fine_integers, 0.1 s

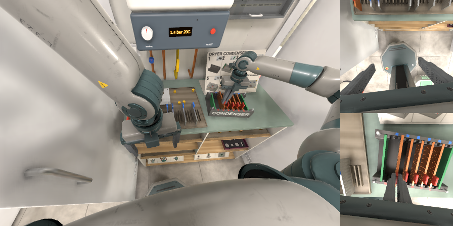R 528 -462 107, -1 0 -100, -28 -96 0, 6. L 279 -3 233, 0 0 -100, 0 -100 0, 128. Camera 126 -20 633, 59 -13 -80, -22 -97 0
52844,-46241,10672,31089,-4430,-89,597,27943,-263,23295,-31396,-2,19,12800

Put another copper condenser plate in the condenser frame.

52899,-46224,8116,31071,-4422,-36,0,28062,-269,23264,-31406,-36,28,12800
